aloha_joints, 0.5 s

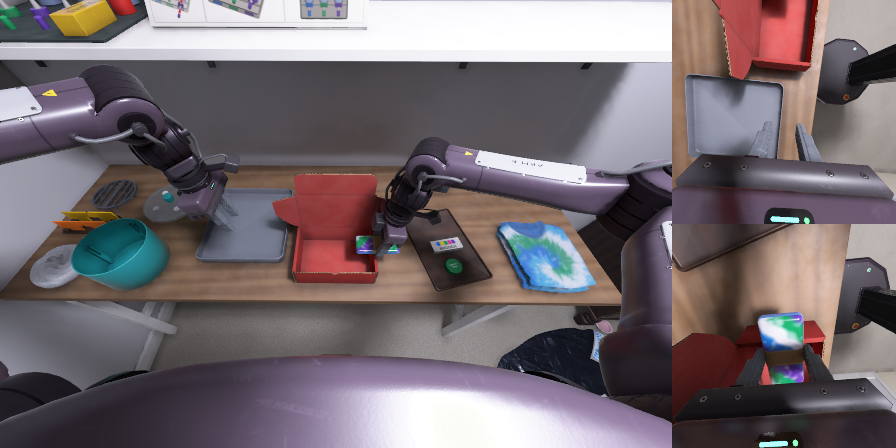R joints 86 41 -99 103 -71 -1 61, 459 -119 124, 0 17 -99, -100 0 0, 54. L joints 125 58 -125 111 -71 21 -128, 452 249 243, 0 -18 -98, -100 0 0, 33. Torso joints 779. Base. Head 0 54. Camera 129 1 680, 58 0 -82, 0 -100 0
[2.180, 1.014, -2.183, 1.942, -1.242, 0.370, -2.240, 0.30, 1.508, 0.714, -1.736, 1.797, -1.232, -0.015, 1.071, 0.49, 0.779, 0.000, 0.000, 0.000, 0.002, 0.950]

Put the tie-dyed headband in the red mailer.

[2.184, 1.014, -2.181, 1.945, -1.246, 0.373, -2.237, 0.30, 1.497, 0.405, -1.712, 1.660, -1.243, -0.034, 1.243, 0.32, 0.777, 0.000, 0.000, 0.000, 0.000, 0.949]
